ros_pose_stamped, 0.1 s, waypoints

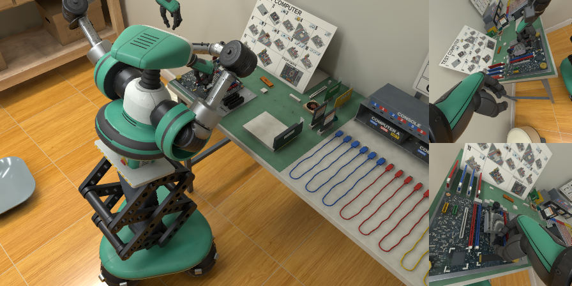R 397 67 917, 0 1 -100, 89 -45 0, 8, tips 13 33 124, 16 66 125, 7 45 63, -10 43 56, -22 41 51. L 455 364 1025, 1 0 -100, -49 87 0, 13, tips 15 -33 125, 24 -61 126, 7 -61 126, -10 -41 66, -21 -39 59. Base. Camera -416 -951 1964, 44 51 -74, 76 -65 -1
right_pose: {position: {x: 0.3971, y: 0.0671, z: 0.9169}, orientation: {x: -0.850, y: -0.526, z: -0.003, w: 0.004}}
right_gripper: {position: 0.0076}
right_thumb: {thumb_x: 0.0134, thumb_y: 0.0326, thumb_z: 0.1239}
right_index: {index_x: 0.0159, index_y: 0.0656, index_z: 0.1251}
right_middle: {middle_x: 0.0068, middle_y: 0.0447, middle_z: 0.0628}
right_ring: {ring_x: -0.0100, ring_y: 0.0428, ring_z: 0.0559}
right_little: {little_x: -0.0217, little_y: 0.0414, little_z: 0.0509}
left_pose: {position: {x: 0.4550, y: 0.3644, z: 1.0247}, orientation: {x: -0.254, y: 0.967, z: -0.001, w: 0.005}}
left_gripper: {position: 0.0131}
left_thumb: {thumb_x: 0.0154, thumb_y: -0.0326, thumb_z: 0.1247}
left_index: {index_x: 0.0240, index_y: -0.0609, index_z: 0.1261}
left_middle: {middle_x: 0.0067, middle_y: -0.0606, middle_z: 0.1255}
left_ring: {ring_x: -0.0097, ring_y: -0.0406, ring_z: 0.0660}
left_little: {little_x: -0.0214, little_y: -0.0395, little_z: 0.0595}
base: {forward: 0.0000, left: 0.0000, turn_left: 0.000}

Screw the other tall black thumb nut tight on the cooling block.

right_pose: {position: {x: 0.3985, y: 0.0664, z: 0.9164}, orientation: {x: -0.950, y: -0.313, z: 0.001, w: -0.001}}
right_gripper: {position: 0.0000}
right_thumb: {thumb_x: 0.0148, thumb_y: 0.0360, thumb_z: 0.1230}
right_index: {index_x: 0.0165, index_y: 0.0625, index_z: 0.1246}
right_middle: {middle_x: 0.0068, middle_y: 0.0448, middle_z: 0.0627}
right_ring: {ring_x: -0.0099, ring_y: 0.0425, ring_z: 0.0558}
right_little: {little_x: -0.0211, little_y: 0.0407, little_z: 0.0518}
left_pose: {position: {x: 0.4551, y: 0.3648, z: 1.0244}, orientation: {x: -0.259, y: 0.966, z: -0.003, w: 0.007}}
left_gripper: {position: 0.0137}
left_thumb: {thumb_x: 0.0154, thumb_y: -0.0322, thumb_z: 0.1247}
left_index: {index_x: 0.0240, index_y: -0.0608, index_z: 0.1261}
left_middle: {middle_x: 0.0068, middle_y: -0.0599, middle_z: 0.1256}
left_ring: {ring_x: -0.0097, ring_y: -0.0406, ring_z: 0.0661}
left_little: {little_x: -0.0209, little_y: -0.0395, little_z: 0.0592}
base: {forward: -0.0001, left: 0.0002, turn_left: 0.001}
